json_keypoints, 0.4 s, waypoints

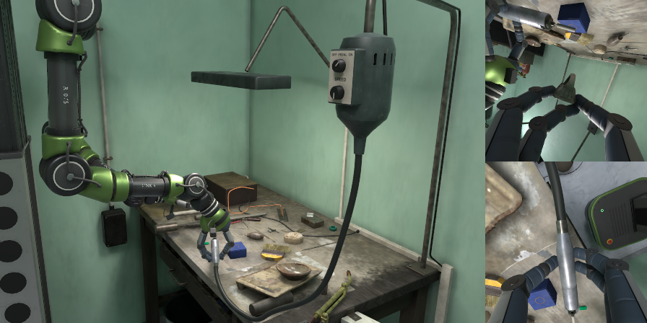R 432 -170 59, 1 5 -100, -95 30 0, 18, tips 0 -18 145, 12 17 146, -12 18 145. L 453 0 171, 81 -57 -11, 55 81 -18, 6, tips 0 19 145, 12 -23 145, -12 13 139. Base. Camera 82 -1252 645, 36 90 -25, 93 -37 1
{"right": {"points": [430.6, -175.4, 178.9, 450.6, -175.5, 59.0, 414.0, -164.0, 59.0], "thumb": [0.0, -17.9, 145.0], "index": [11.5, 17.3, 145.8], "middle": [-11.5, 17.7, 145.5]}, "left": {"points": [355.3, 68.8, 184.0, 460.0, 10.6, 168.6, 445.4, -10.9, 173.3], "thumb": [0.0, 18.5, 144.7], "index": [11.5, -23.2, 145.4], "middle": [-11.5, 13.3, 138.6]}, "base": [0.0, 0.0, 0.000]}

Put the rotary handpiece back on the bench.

{"right": {"points": [428.8, -138.9, 147.0, 439.7, -145.5, 27.0, 416.8, -138.9, 27.0], "thumb": [0.0, 12.2, 129.0], "index": [11.5, -8.8, 133.7], "middle": [-11.5, -6.4, 134.7]}, "left": {"points": [324.3, 118.7, 180.6, 417.8, 43.0, 174.2, 404.6, 29.0, 179.6], "thumb": [0.0, -5.9, 133.7], "index": [11.5, 11.4, 128.5], "middle": [-11.5, 19.8, 133.9]}, "base": [-0.2, 0.3, 0.000]}
